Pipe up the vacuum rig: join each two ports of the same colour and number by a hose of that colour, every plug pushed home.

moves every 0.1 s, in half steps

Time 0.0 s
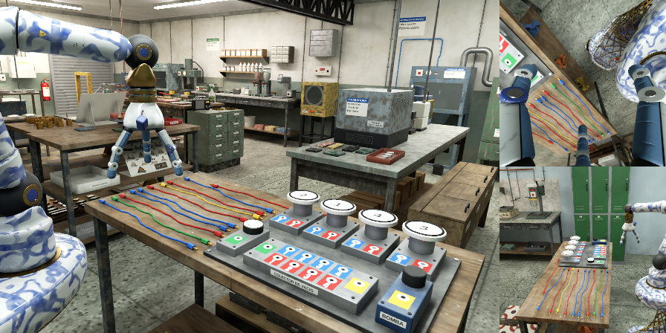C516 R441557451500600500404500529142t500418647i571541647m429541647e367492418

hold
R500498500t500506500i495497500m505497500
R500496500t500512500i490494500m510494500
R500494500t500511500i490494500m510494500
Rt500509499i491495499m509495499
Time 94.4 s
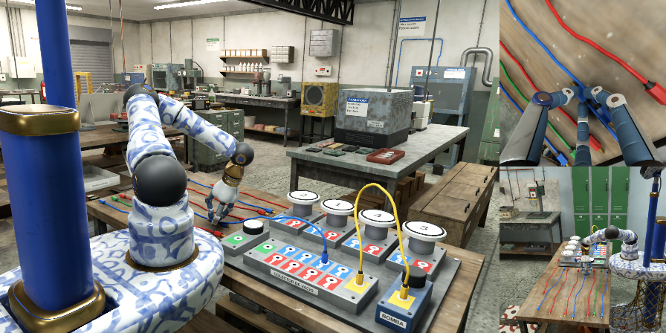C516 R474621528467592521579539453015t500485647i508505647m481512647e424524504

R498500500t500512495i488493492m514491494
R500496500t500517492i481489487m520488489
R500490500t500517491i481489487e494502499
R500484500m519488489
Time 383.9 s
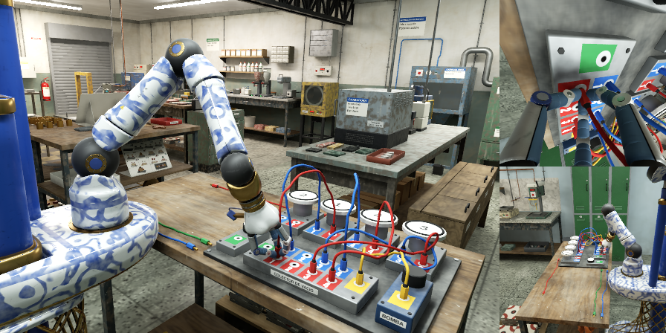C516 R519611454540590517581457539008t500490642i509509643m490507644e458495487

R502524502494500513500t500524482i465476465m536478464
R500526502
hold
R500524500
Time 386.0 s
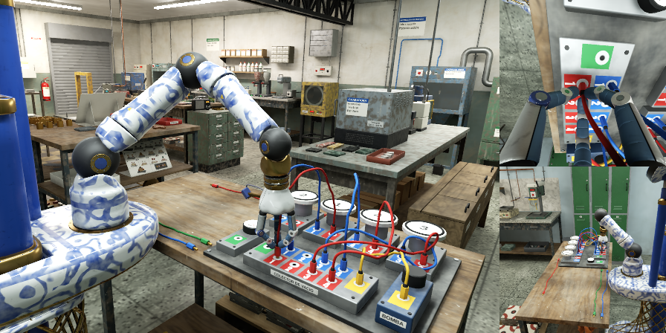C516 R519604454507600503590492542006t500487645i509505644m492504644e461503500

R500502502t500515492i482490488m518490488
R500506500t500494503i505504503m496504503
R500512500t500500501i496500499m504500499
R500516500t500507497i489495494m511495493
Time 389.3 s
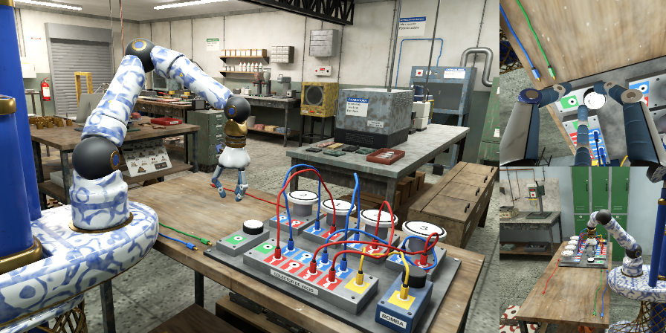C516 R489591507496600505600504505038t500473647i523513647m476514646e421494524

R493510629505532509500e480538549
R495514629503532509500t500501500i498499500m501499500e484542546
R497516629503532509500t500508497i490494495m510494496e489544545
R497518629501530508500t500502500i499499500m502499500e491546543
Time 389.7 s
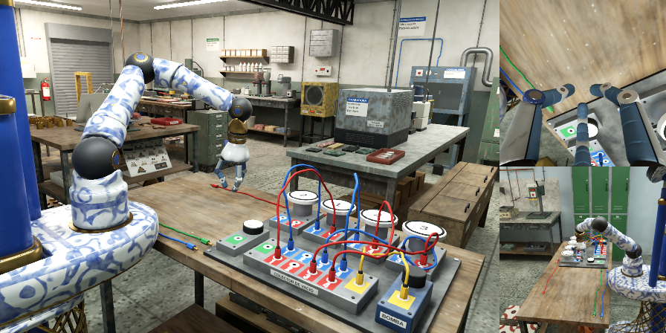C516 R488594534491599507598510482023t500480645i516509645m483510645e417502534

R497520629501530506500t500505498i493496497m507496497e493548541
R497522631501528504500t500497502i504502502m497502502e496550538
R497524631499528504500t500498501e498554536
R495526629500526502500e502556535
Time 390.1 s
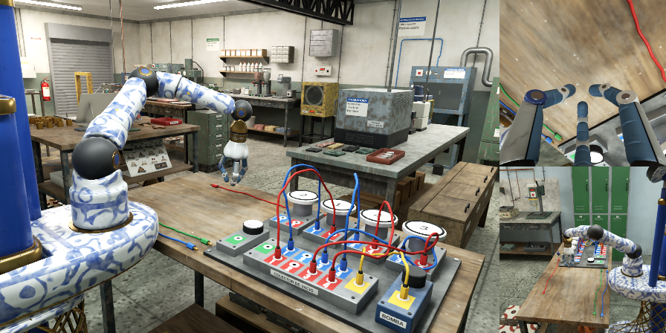C516 R487598561490599507592512462026t500478646i518510646m482510646e416513542

R493530631500524502500
R491532630500522500500
R491534628500522500500
R489536626500520500500
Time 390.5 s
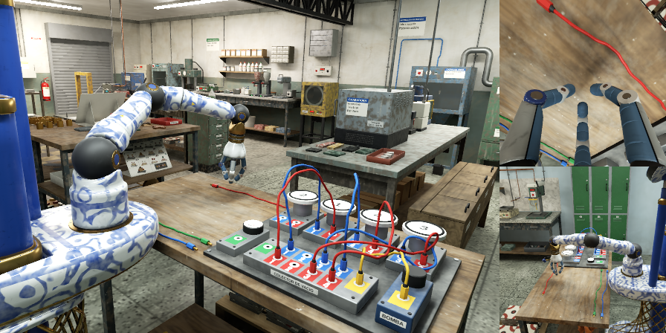C516 R485605588491599506584511447028t500478646i519511646m481511647e418526549

R488538620502516500500
R487538601504512503500e535566512
R491534578504510501500
R496528552
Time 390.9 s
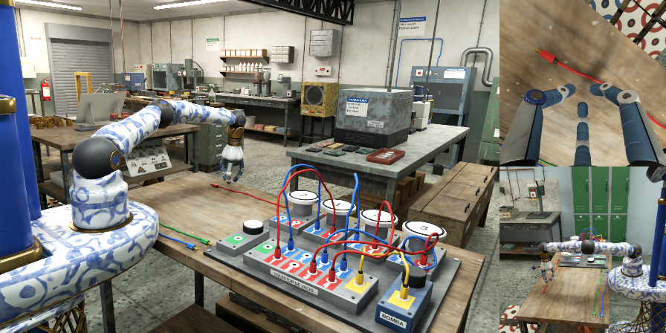C516 R482612607491599507580511441028t500478646i519511646m481511647e425539551

R497520530504502501500
R500512512
R502504502
hold
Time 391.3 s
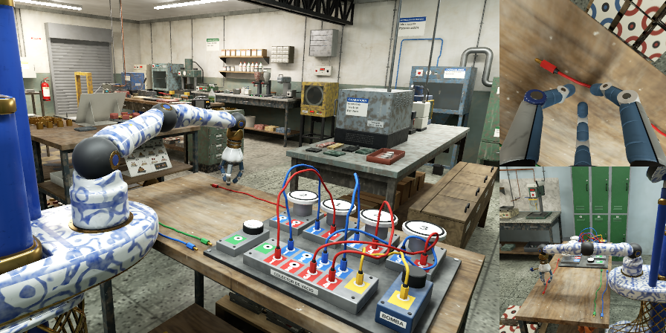C516 R482614610490599508579512441028t500478646i519511646m481511647e427542551

hold
hold
B500501500
B500507500
B500518500
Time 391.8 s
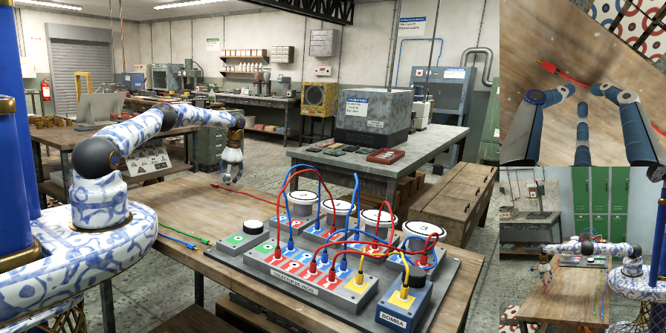C516 R481614611490599508579513441028t500478646i519511646m481511647e427542552

B499530500
B499536500
B499536499
B499530499
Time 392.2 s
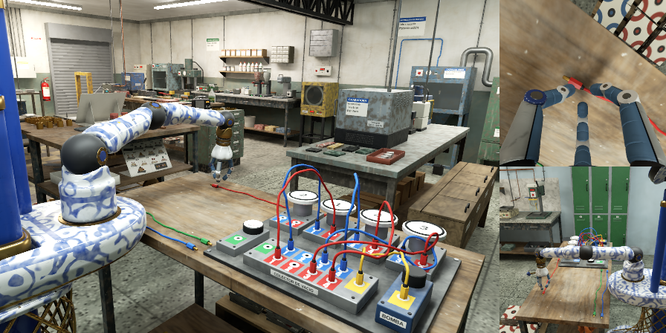C516 R470614620491599508579512441028t500478646i519511646m481511647e416542561

B499518500
hold
hold
hold
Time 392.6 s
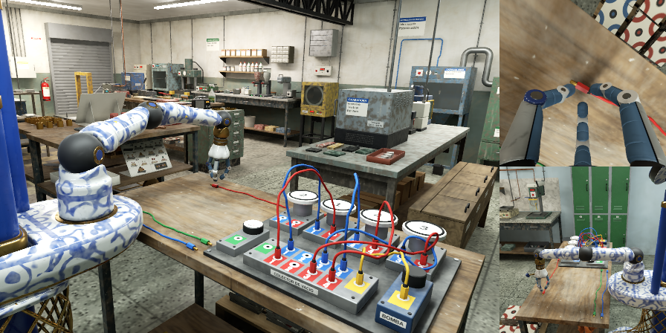C516 R468614622490599508579513441028t500478646i519511646m481511647e412542563

hold
hold
hold
R498504498
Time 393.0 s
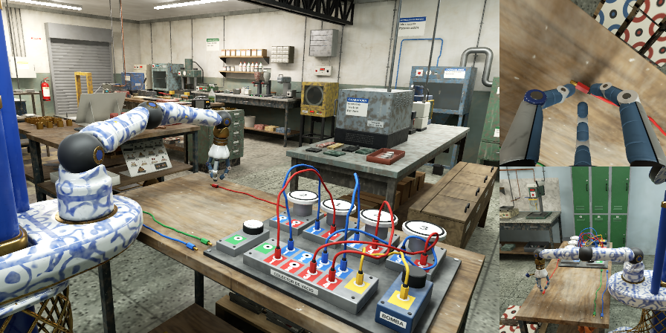C516 R468614622490599508579512441028t500478646i519511646m481511647e412542563

R494510497
R492514499
R494516499498500500500
R496518497
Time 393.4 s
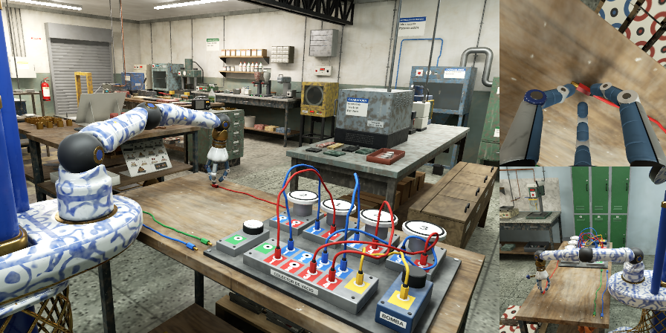C516 R466617621491599507579512440028t500478646i519511646m481511647e411543564

R496518497498500500500
R496518499
R498518500
R500514500
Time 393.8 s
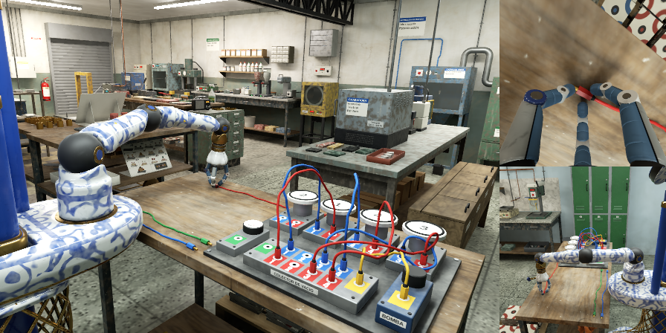C516 R466621621491599507579512440028t500478646i519511646m481511647e411545564

R500510500
R500508500
R502508498
R502506498
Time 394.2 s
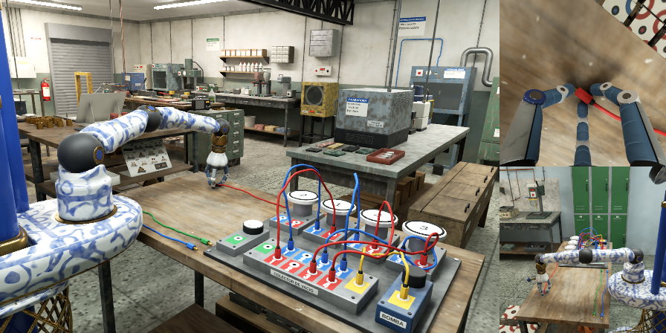C516 R466622621490599507579512440028t500477647i519511646m481510647e411545564

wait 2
Rt500501500i496498500m504498500
Rt500501500
Rt500501500i496498500m504498500
Rt500501500i496498500m505498500
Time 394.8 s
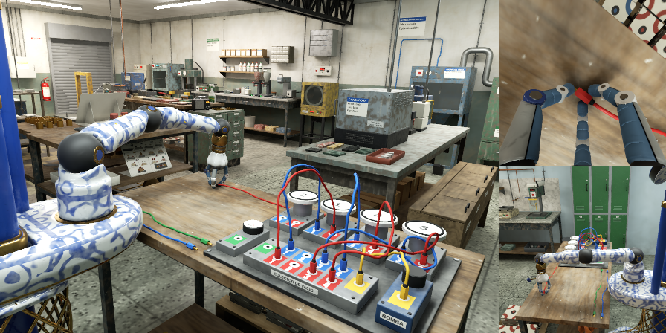C516 R466622621490599507579512440024t500477647i516509646m484509647e411545564

Ri496498500m504498500
Ri499500500m505498500
R500504500t500503499i497498498m503498498
Rt500504498i496498497m504498497
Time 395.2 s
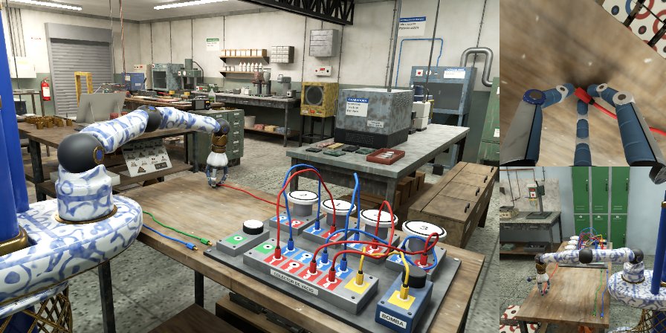C516 R466622621490599507579512440021t500476647i515508647m486507647e411545564

Ri495498498
Rt500504499
hold
hold
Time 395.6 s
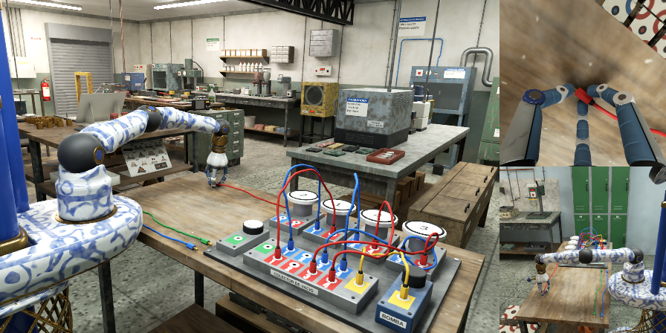C516 R466622621490599507579512440021t500477646i514508646m487507646e411545564

hold
hold
R502502498505500505500
R505500497513500518500
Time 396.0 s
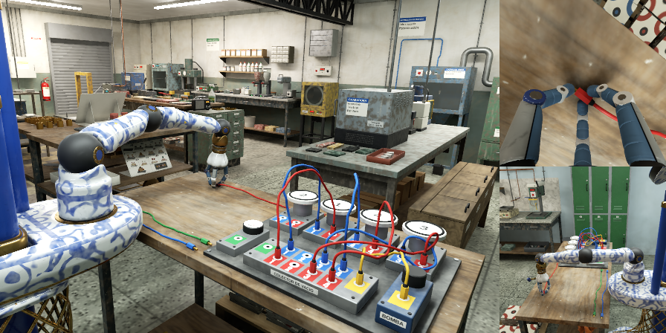C516 R466622621488599510579516441020t500478646i514508646m486507646e411545564

R507498495523500532500
R507498493532500542500
R507498495535500546500m504499499e578512470
R509498495537500549500
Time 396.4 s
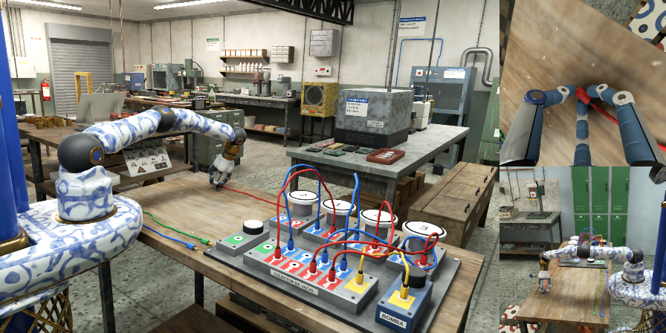C516 R466622621460586530569550448019t500479646i514508646m486507646e424544559

R509500493535500546500i496498498
R507498493530500541500t500501499
R505498495521500530500
Rm504500498
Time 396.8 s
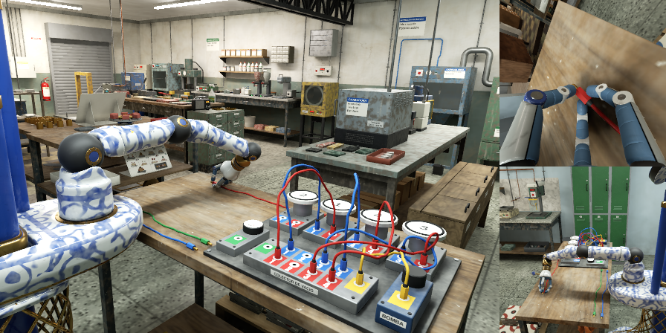C516 R467621620440567544554574460018t500480645i514507646m487507646e439552552

Rt500501500m504499499
R500500500
Rm503499499
hold
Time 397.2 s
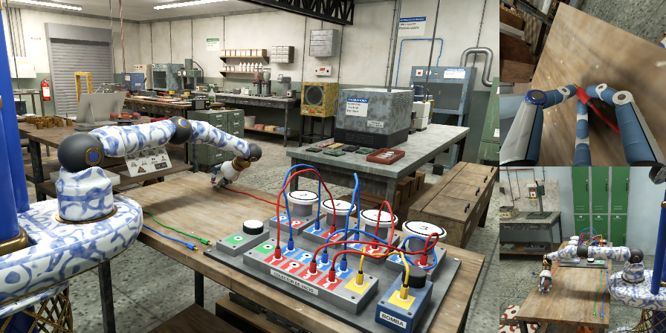C516 R467621620440567545553575460017t500480646i514507646m487507646e439553551

R500498500t500504499i492497497m508496496
R500494500t500509496i486493492m514493492
R500490500t500512495i482491490m518491489
R500484500t500509495i483492489
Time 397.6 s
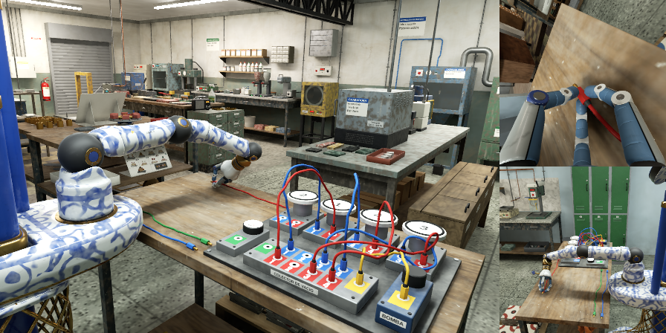C516 R467620620440566545553575460011t500485644i512505645m488505645e439552551

R500478500i483493490
R500474500t500507496
R498480500t500507497
R500490500i483494490m518494489
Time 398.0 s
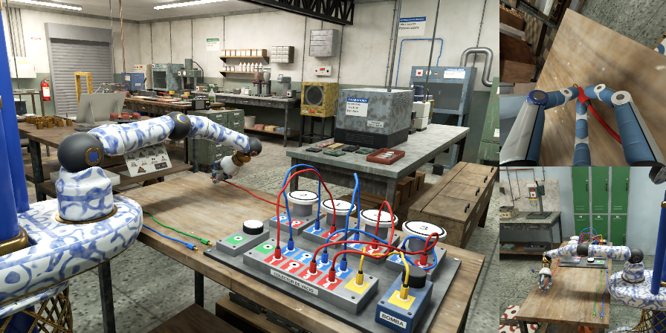C516 R467616620440567545553575460011t500485644i512505645m488504645e439549551

R500496500
Rm518494490
hold
R496500501
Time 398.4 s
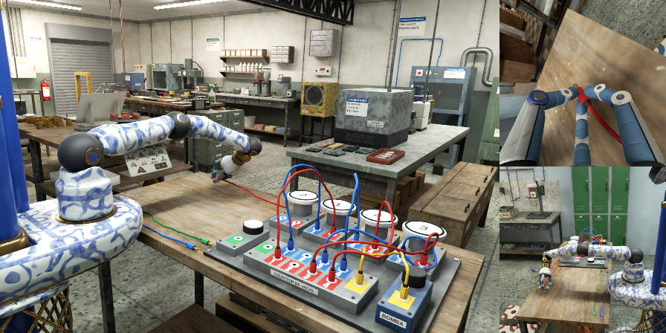C516 R467615620440567545553575460011t500485644i512505645m488505645e439549551

R489498506498498498500
R474496512497498495500i482495490m518495490
R457494517495496491500e451474528
R439492516492496489500
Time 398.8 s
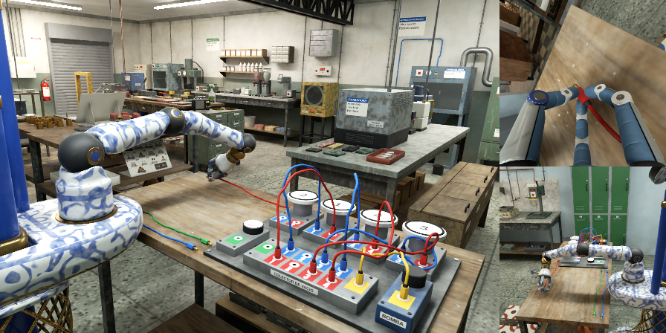C516 R460615623442570542557571459011t500485644i512505645m488505645e433545555

R425492510490494486500t500506497
R417494501490494486500
R416494492488494486500
R415496486488492484500e404452517
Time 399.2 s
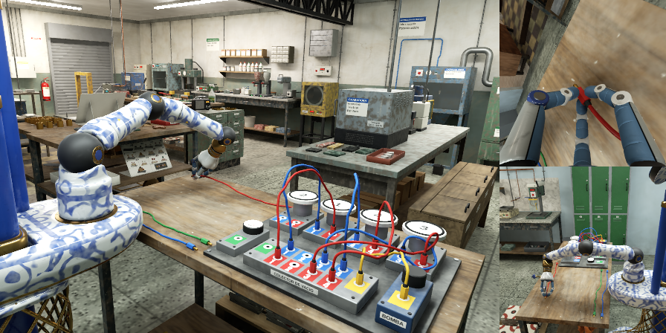C516 R444614622448578534566562457011t500485644i512505645m488505645e415534561

R417500484490492484500i482495490m519495489e403460510
R417502484490494484500
R417504486488494484500
R419506489487492482500
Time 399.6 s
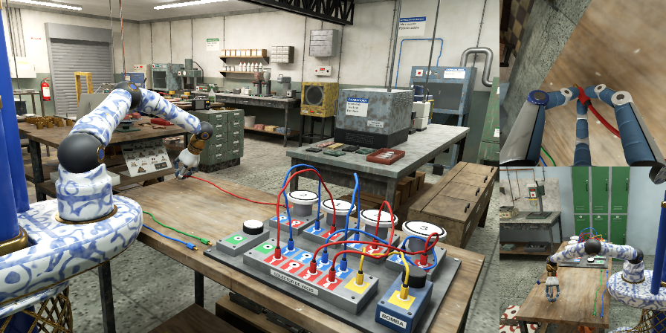C516 R426615619457586526574551456011t500485644i512505645m489505645e395526562

R422510493487492482500
R431512499489492480500e418496495
R443516503489492480500
R461516506489492482500i481496489m519495489
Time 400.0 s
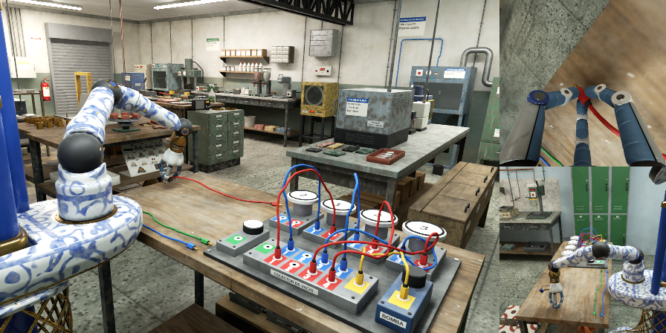C516 R413618619468593517583536457011t500485644i512505645m489505645e378524560

R477514504492494487500
R487510504494496489500
R494506501495496491500t500505498
hold
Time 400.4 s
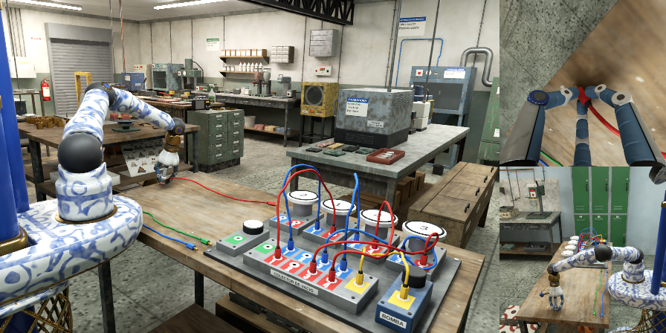C516 R411620619475596512587528459011t500485644i512506645m489505645e373526561

Rm520495489
R502500500
hold
R500500500i480495489
Rt500503499i486496493m514496493
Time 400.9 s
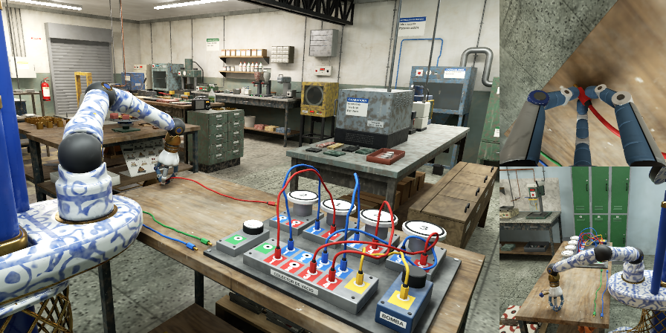C516 R411620620475596512587528459011t500485644i512506645m489506645e373526561

Rt500501499i496499498m504499498
Rt500499500i501500500m499500500
Rt500499500i501501500m499501500
Rt500498500i501501499m499501499
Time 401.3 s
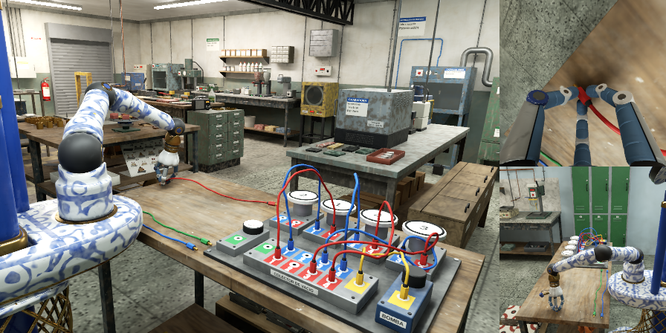C516 R411620620475596512587528459015t500484644i514507646m487506646e373526561

Rt500497500i501501499m499501499
Rt500493501i505504500m494504500
Rt500491502i507505501m492505501
Rt500492502i506505501m493505501
